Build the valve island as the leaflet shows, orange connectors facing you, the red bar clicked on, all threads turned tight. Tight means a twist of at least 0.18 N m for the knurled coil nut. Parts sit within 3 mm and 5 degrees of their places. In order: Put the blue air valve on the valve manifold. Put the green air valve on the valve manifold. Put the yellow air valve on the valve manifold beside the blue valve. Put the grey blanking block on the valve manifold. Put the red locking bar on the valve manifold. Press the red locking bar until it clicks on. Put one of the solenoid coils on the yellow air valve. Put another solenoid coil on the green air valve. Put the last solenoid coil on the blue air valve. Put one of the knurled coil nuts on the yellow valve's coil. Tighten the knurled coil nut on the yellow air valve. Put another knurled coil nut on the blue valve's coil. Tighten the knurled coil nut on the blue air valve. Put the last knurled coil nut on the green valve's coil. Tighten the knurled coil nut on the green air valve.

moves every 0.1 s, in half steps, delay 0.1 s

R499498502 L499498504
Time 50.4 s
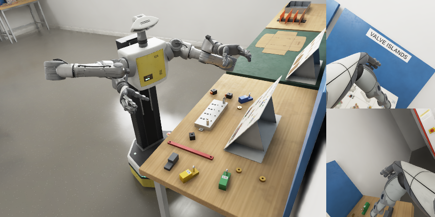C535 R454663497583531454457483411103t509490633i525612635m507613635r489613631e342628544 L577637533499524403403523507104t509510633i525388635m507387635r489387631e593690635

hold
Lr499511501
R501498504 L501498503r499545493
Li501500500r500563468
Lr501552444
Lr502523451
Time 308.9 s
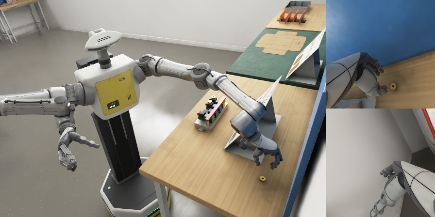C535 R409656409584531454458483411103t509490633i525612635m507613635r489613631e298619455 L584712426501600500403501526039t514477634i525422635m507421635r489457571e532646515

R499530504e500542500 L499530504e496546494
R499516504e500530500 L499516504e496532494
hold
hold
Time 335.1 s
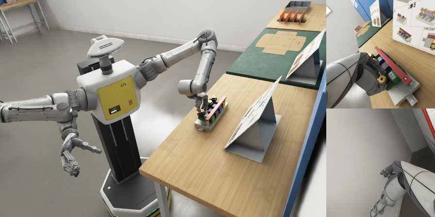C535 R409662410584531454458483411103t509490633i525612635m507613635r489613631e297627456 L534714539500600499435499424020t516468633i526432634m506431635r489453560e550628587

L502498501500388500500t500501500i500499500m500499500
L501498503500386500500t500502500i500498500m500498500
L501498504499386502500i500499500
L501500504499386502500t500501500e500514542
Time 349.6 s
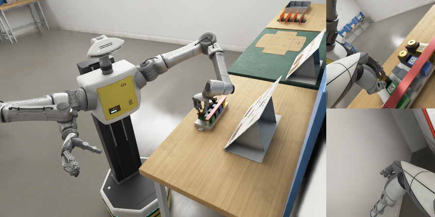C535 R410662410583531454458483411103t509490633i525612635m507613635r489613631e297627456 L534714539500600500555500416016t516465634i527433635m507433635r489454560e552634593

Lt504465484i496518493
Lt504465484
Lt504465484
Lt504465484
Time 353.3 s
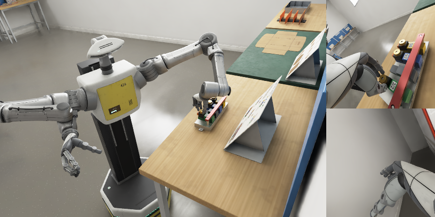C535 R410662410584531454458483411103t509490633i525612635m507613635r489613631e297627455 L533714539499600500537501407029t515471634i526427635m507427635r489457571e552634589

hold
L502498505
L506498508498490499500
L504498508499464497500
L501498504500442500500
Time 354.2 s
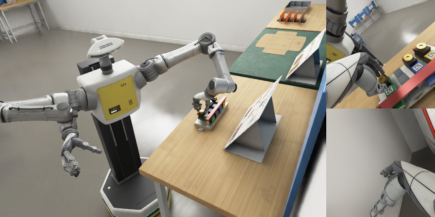C535 R410662410584531454458483411103t509490633i525612635m507613635r489613631e297627456 L534714540500600500577500436028t515471634i526427635m507427635r489457571e551635598

L497500501
hold
hold
hold
Lt500499500i500503500m500502500
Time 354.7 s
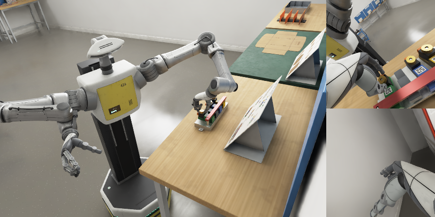C535 R410662409584531454458483411103t509490633i525612635m507613635r489613631e297627455 L534714540499600500581500441028t515471634i526427635m507427635r489457571e551636600

Lt501496501i500505500m500506500
Lt501492501i500505500m500509500
Lt501494500i500505500m500505500
Lt500501500i500505500m500499500
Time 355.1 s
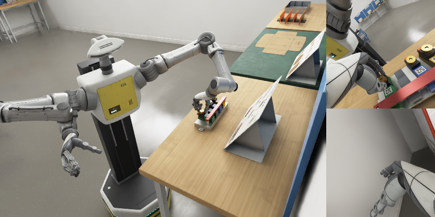C535 R410662410584531454458483411103t509490633i525612635m507613635r489613631e297627455 L534714540499600500581500441020t515468635i526432635m507431636r489457571e551636600

Lt501488496i499505498m500507497r500500499
Lt503473491i498510496m499514494r500500497
Lt504468487i497513495m499517493
Lt503473490i498510496m499514494r500500497
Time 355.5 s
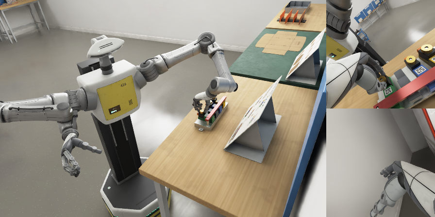C535 R410662410583531454458483411103t509490633i525612635m507613635r489613631e297627455 L534714540499600500581500441017t516466634i526435635m506431636r489457569e551636600

Lt502474490i498511496m500515493r500500497
Lt502475490r500500497
Lt502474490r500500497
Lt502474490r500499497
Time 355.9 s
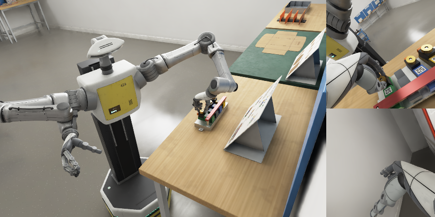C535 R410662410583531454458483411103t509490633i525612635m507613635r489613631e297627455 L534714540499600500581500441016t516465634i526435635m507431635r489457565e551636600

L499498502501504498500t502474491m499515494r500499497
L499498502499518497500t502474491r500499497
L497498501499526497500t502474490r500499498
Lt502474490
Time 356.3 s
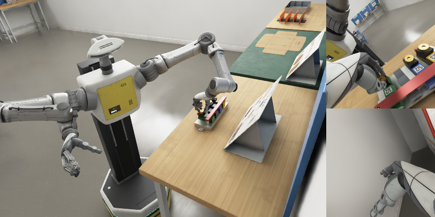C535 R410662410583531454458483411103t509490633i525612635m507613635r489613631e297627455 L534714540500600499576499435016t516465634i526435635m506431635r489456562e551636599

L497498501500506500500t502471488i498512496m500517493r500498499
Lt503467486i497514495m500518492
Lt503464483i497516494m500520490
Lt503464483
Lt503464484
L497498501t501478492i498509497m499513495
Lt500496499i500502499m500502499
Lt500501500i500499500m500499500
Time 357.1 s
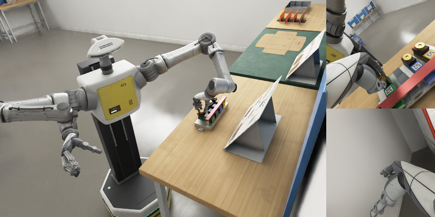C535 R410662410584531454458483411103t509490633i525612635m507613635r489613631e297627455 L534714540500600500573500432016t516465634i525435635m506431636r489453560e551636598

hold
Li500499500m500499500
Lt500500499i500499500
Lt500503500i500496500m500496500
Lt499506499i500493500m500494499r500502504
Lt499506500i500493500m500496499r500503507
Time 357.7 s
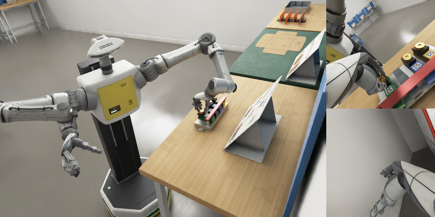C535 R410662410583531454458483411103t509490633i525612635m507613635r489613631e297627455 L534714540500600499573499431023t515469634i526432635m506428636r489453560e551636598

Lt500503500i500497500m500499500r500503507
Lm500501500r500501506
Lt500499500r500500504
hold
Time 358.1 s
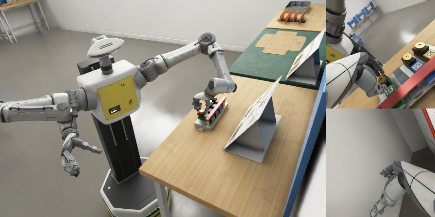C535 R410662410584531454458483411103t509490633i525612635m507613635r489613631e297627455 L534714540500600499573499431032t515474634i526426635m506425635r489457569e551636598

hold
Lt500498500i500501500m500502500r500500501
Lt501495500i500505500m500506500
Lt501492500i500508500m500509500
hold
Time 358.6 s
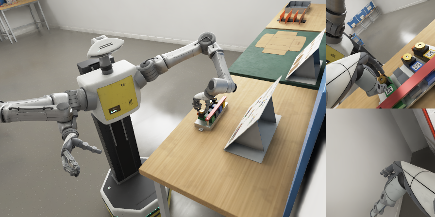C535 R410662410584531454458483411103t509490633i525612635m507613635r489613631e297627455 L534714540500600499573499431027t515471634i526428635m506427635r489457571e551636598

Lt500494499i499501500m500502499r500500499
Lt501482494i499504498m500507496r500500497
Lt503471488i498510495m500513493
Lt503473489i498511496r500500497
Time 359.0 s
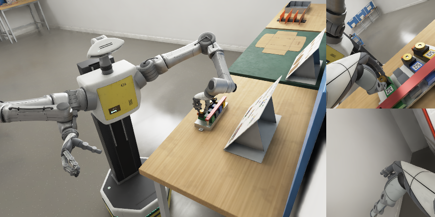C535 R410662410584531454458483411103t509490633i525612635m507613635r489613631e297627455 L534714540500600499573499431019t516467634i525432635m507431635r489457570e551636598

Lt502477492i499510497m499514495r500500497
Lt502476491i499511497m499515494r500500497
Lt502475491r500500497
Lt502471488i498512496m500516493r500499497
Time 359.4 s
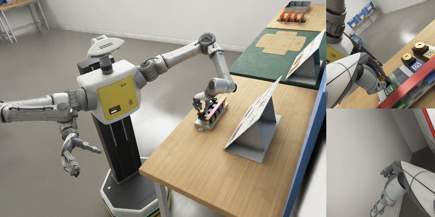C535 R410662410583531454458483411103t509490633i525612635m507613635r489613631e297627456 L534714540500600499573499431017t516465634i526434634m506431635r489457566e551636598

Lt503468486i498513495m499518492r500499497
L497498501500508500500t503466485i497514495r500499497e501494485
L497498501500530500500t503466485
L498498499500540500500t503467485r500499498
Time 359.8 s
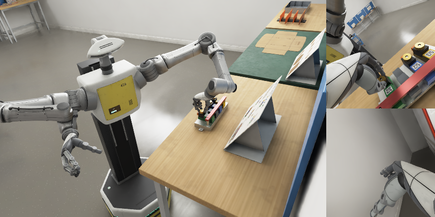C535 R410662410583531454458483411103t509490633i525612635m507613635r489613631e297627455 L534714540500600500572499430016t516465633i526435634m505431635r489455562e551635597

L496498499501528498500t503466485
Lt503467485r500498499
L497498501500502500500t503467485m501517492
Lt502467485
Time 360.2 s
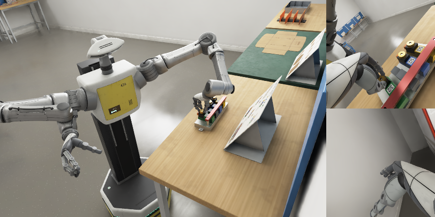C535 R410663409584531454458483411103t509490633i525612635m507613635r489613631e298627455 L534714539501600500557499418016t516465633i525433635m505432635r489454560e552635594

Lt502467485
Lt502467485
L497498501500506500500t502467485
L497498501500518500500t502467485i498516494
L497498501500524500500t502467485
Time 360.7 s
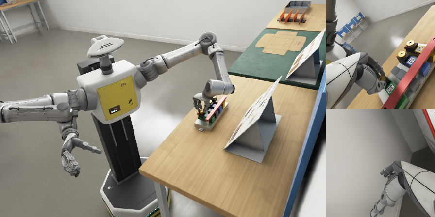C535 R410662410584531454458483411103t509490633i525612635m507613635r489613631e297627455 L534714539500600500557500418016t516465633i525433635m505432635r489453560e552635593

L497498501500518500500t501467485
Lt501467485
Lt501467485
Lt501467485
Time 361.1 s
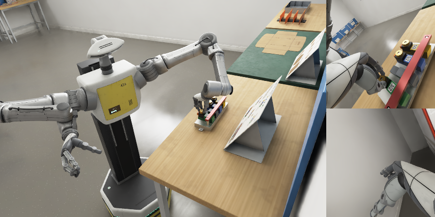C535 R410662409584531454458483411103t509490633i525612635m507613635r489613631e297627455 L534714539500600500547500412017t516465634i526432635m506432635r489453560e552635592

Lt501467485
Lt501467485
Lt500480493i499510497m501510496
Lt500496499i500502499m500502499
Lt500501500i500499500m500499500
hold
Lt500500499i500499500m500499500
Lm500499500
Lt500503500i500496500m500496500
Lt499506500i500495500m501494500r500502504
Lt499506501r500501505
